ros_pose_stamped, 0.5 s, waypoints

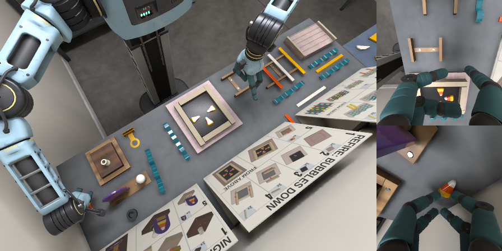R 447 -565 25, -25 -23 -94, 69 -73 0, 17, tips 19 -5 130, 19 29 131, -19 10 131, -19 -10 131. L 405 165 141, 1 0 -100, 100 -3 1, 31, tips 18 53 131, 19 6 119, -19 21 85, -19 92 115. Base. Camera 616 -210 739, -27 16 -95, 55 84 -1
right_pose: {position: {x: 0.4471, y: -0.5648, z: 0.0247}, orientation: {x: 0.915, y: 0.364, z: -0.160, w: 0.064}}
right_gripper: {position: 0.0170}
right_thumb: {thumb_x: 0.0186, thumb_y: -0.0047, thumb_z: 0.1302}
right_index: {index_x: 0.0186, index_y: 0.0285, index_z: 0.1313}
right_middle: {middle_x: -0.0186, middle_y: 0.0096, middle_z: 0.1310}
right_ring: {ring_x: -0.0186, ring_y: -0.0097, ring_z: 0.1312}
left_pose: {position: {x: 0.4051, y: 0.1649, z: 0.1412}, orientation: {x: 0.717, y: 0.697, z: 0.004, w: 0.001}}
left_gripper: {position: 0.0311}
left_thumb: {thumb_x: 0.0185, thumb_y: 0.0535, thumb_z: 0.1313}
left_index: {index_x: 0.0186, index_y: 0.0062, index_z: 0.1186}
left_middle: {middle_x: -0.0186, middle_y: 0.0213, middle_z: 0.0850}
left_ring: {ring_x: -0.0186, ring_y: 0.0924, ring_z: 0.1148}
base: {forward: 0.0000, left: 0.0000, turn_left: 0.000}

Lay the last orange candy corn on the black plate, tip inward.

right_pose: {position: {x: 0.4471, y: -0.5653, z: 0.0244}, orientation: {x: 0.914, y: 0.366, z: -0.160, w: 0.065}}
right_gripper: {position: 0.0305}
right_thumb: {thumb_x: 0.0186, thumb_y: -0.0122, thumb_z: 0.1313}
right_index: {index_x: 0.0186, index_y: 0.0347, index_z: 0.1312}
right_middle: {middle_x: -0.0186, middle_y: 0.0096, middle_z: 0.1311}
right_ring: {ring_x: -0.0186, ring_y: -0.0101, ring_z: 0.1314}
left_pose: {position: {x: 0.4052, y: 0.1647, z: 0.1412}, orientation: {x: 0.717, y: 0.697, z: 0.004, w: 0.001}}
left_gripper: {position: 0.0307}
left_thumb: {thumb_x: 0.0185, thumb_y: 0.0528, thumb_z: 0.1311}
left_index: {index_x: 0.0186, index_y: 0.0066, index_z: 0.1187}
left_middle: {middle_x: -0.0186, middle_y: 0.0213, middle_z: 0.0854}
left_ring: {ring_x: -0.0186, ring_y: 0.0918, ring_z: 0.1150}
base: {forward: 0.0000, left: 0.0001, turn_left: 0.000}
